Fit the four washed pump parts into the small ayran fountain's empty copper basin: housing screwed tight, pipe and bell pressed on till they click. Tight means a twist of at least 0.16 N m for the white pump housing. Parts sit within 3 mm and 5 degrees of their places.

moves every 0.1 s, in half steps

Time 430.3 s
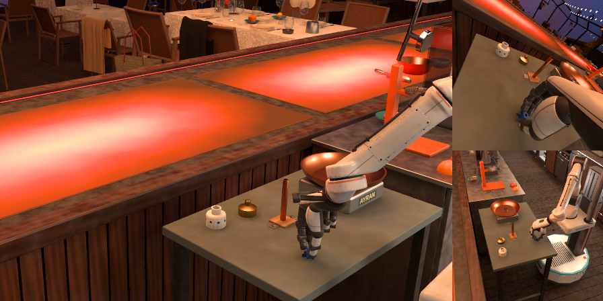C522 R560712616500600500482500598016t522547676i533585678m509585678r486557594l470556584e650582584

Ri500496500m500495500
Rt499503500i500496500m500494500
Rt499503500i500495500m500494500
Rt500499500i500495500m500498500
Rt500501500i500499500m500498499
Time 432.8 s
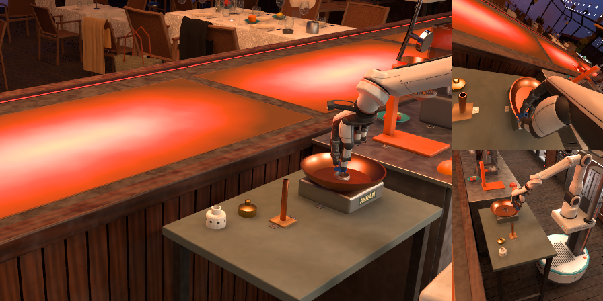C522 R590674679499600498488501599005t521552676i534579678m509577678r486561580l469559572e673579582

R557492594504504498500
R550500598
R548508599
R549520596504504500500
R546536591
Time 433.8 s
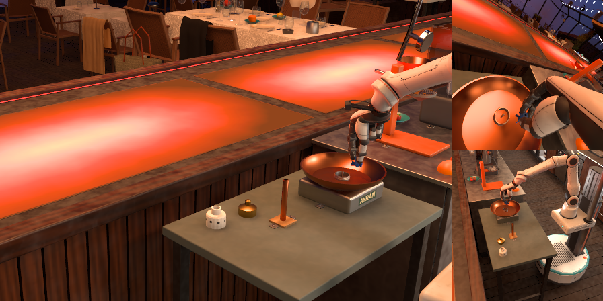C522 R609686717500600499491501600002t522554676i533578678m509575677r486561580l469559572e662581601

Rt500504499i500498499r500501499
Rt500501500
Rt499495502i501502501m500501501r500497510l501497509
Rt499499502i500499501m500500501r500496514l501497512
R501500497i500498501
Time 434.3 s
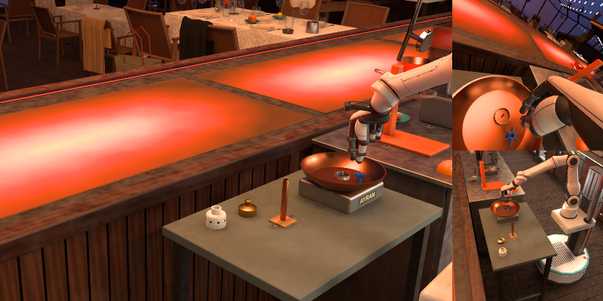C522 R609686717500600500491500600000t521555676i534577678m509574677r486558589l470556581e662581600

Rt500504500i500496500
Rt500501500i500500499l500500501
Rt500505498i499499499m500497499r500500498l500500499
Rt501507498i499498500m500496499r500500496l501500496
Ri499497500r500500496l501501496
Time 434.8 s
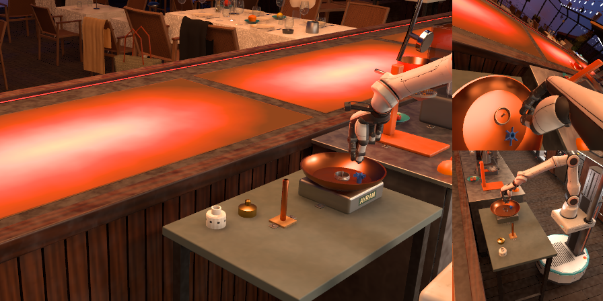C522 R609686717500600500491500600000t521559676i533574678m509572677r486557591l470556582e662581600

R501498493500506500500t501504499i500499500m500498499r500500497
R501494479500524500500t500494500i501510501m500508500r500500501l501500501
R501490466500542500500t500481501i502525503m500520501r500500503l500500502
R501488457500552500500t499472501i500524501m500525502l500499503
R500492455500554500500i499515499m500519500r500500503
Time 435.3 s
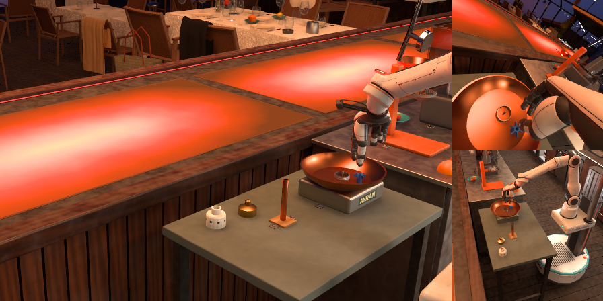C522 R609684710499600500518500598031t521541677i534595680m509591679r486557592l470556582e662581597

R500502464499546498500t500489500i499508498m500512499l500499502
R501510475499534498500
hold
R500502496
hold
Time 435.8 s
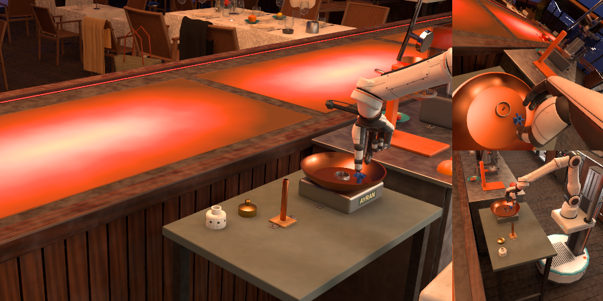C522 R609685705499600501542499591052t521530677i533603678m509603678r486557594l470555584e660581598

R502500499499500498500
hold
hold
R502512499498500501500t500503500i500497500m500497500
R502528499t500506499i500498500m500499500r500500499l500500499
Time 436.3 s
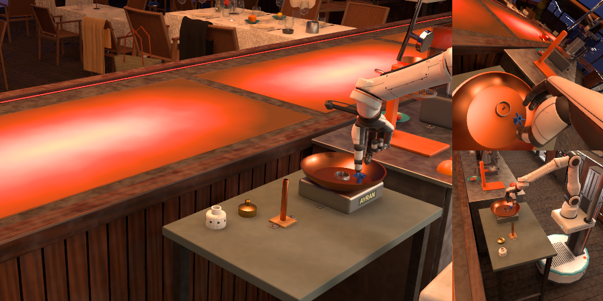C522 R609686705500600500542500591051t521531677i533603678m509603678r486557594l470555584e659581598

R502534499t500502500m500499500r499500500l501500500
R500528500i500499500m500499500
R500524500r500500501l500500501
R501522497
R501514497
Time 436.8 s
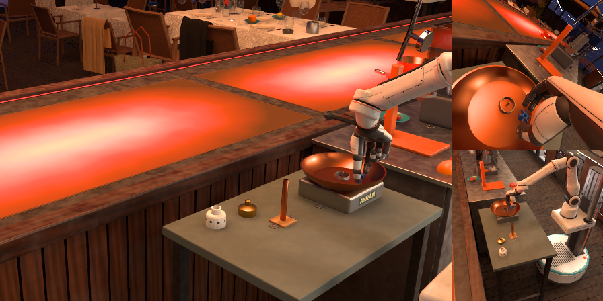C522 R609695705500600500542500591047t521533677i533600678m509601678r486557594l469555585e657582601

R502504499
hold
hold
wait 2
Rt500506500i500495500m500495500
hold
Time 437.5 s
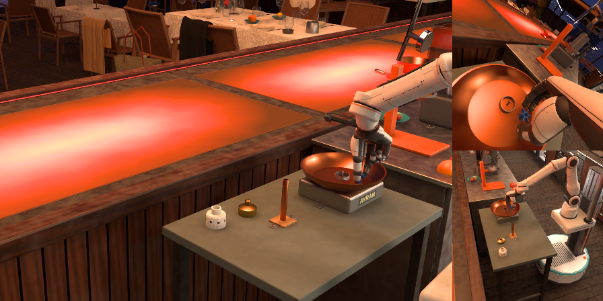C522 R609695705500600500542500591040t521536677i533597678m509598678r486557594l469555585e657582601

Rt500506500i500495500m500495500
Rt500505500i500495500m500495500
Rt500505500i500495500m500495500
Rt500505500i500495500m500495500
Rt500505500i500495500m500495500
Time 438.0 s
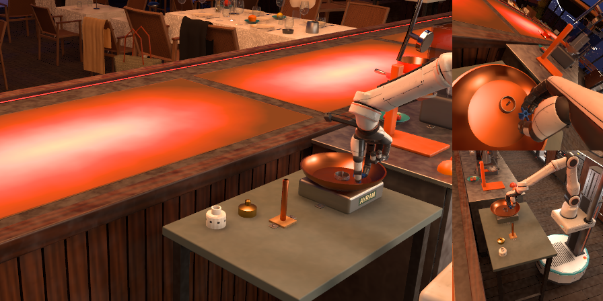C522 R609695705500600500542500591026t521543677i533590678m509590678r486557594l469555585e657582601

Rt500500499i501500500m500495500
Rt500504498i500499499m500499499r500500499l501500499
Rt501509498i499497499m500499499r500500496l501501497
Rt501507499l501501496
Rt500502500i500499500r500500496l501501496
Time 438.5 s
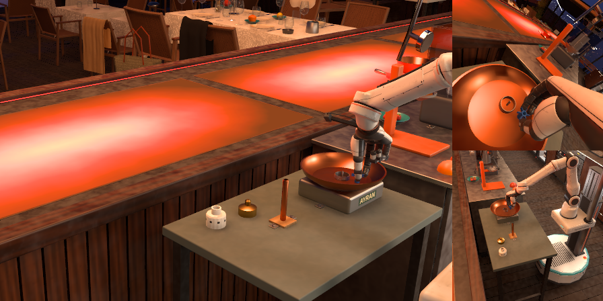C522 R609695705500600500542500591019t522548676i533589678m509588677r486557590l470556581e657582601

Ri500498500r500500496l500501496
Rr500501496
R502486499
R502462499r500502499
R502442499
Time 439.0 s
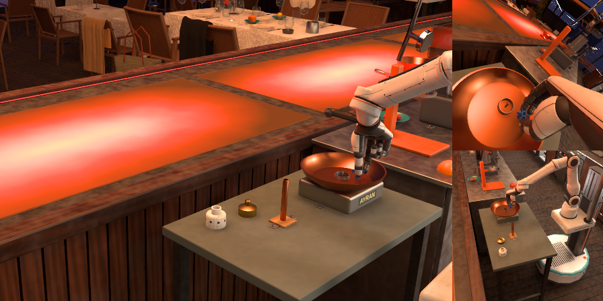C522 R609690705500600500542500591020t521547676i533589678m509588677r486558586l470557578e658582600

R502434499
R502432499
R501432497
R491446487503504501500
R477464467509512500500t500503500i500498499m500499500
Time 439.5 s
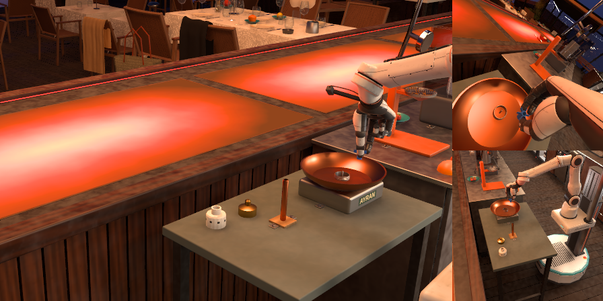C522 R608674703499600502544499590020t521547676i533588678m509588677r486559586l470557578e662580595

R462484447514520502500t500503499i500497499r499500499l500500499
R451496435518524504500t501504499m500498500r499501498l500501498
R445502427519526506500r500501497l500501497
R445502427519528506500t501505499i499496499m500499499r500501496l501501497
R445504427517528507500l501501497
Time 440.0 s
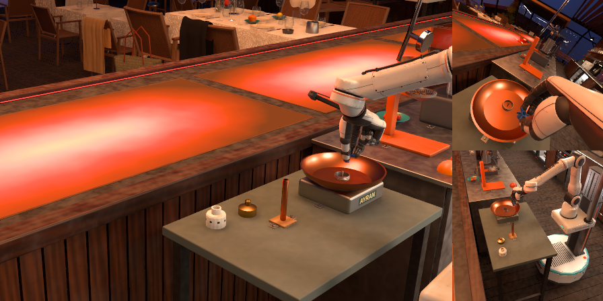C522 R594672686497598521565486575017t521549676i534588678m509586677r486560582l469558574e660580591

R443504428518526509500m500499500r500501497l500501498
R445504427516526510500
R445504427517526512500
R445504427517526512500t501505499i500495499r499501499
R445506427518526513500
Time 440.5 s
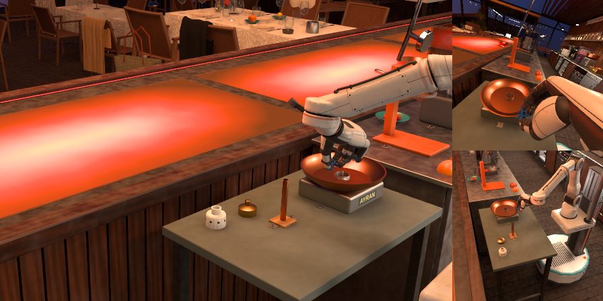C522 R579672668495591540582481553017t521549676i534588678m509586677r486561580l469559573e650582591

R446506429516524514500
R447504431517524516500t501506499i499495499m500498499l501500499
R446504429517524516500
R445504427516524519500
R446504429516522519500
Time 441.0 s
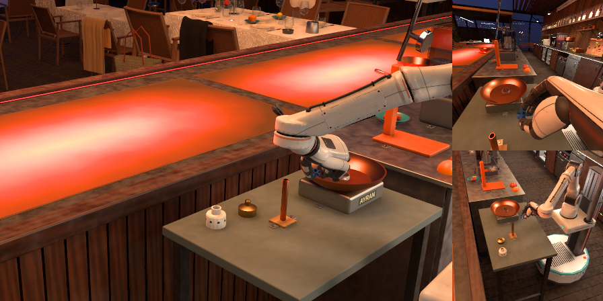C522 R563672649493582557594487530016t521549676i534587678m509585677r485561579l469559572e635587588

R447504431516522519500
R446506429517520520500
R447504431518520522500
R459518447514516518500
R480540474507508510500
